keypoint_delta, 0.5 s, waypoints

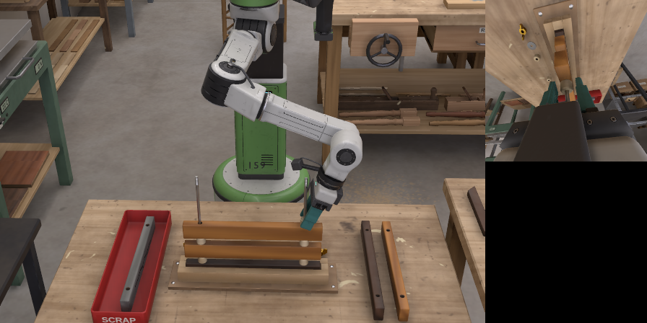R 140 1025 1368, -39 92 2, -6 0 -100, 37. Base. Camera 1967, -1 53 85, 100 2 0

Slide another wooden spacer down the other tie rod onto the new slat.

R498337508501500506500500494 B500500500
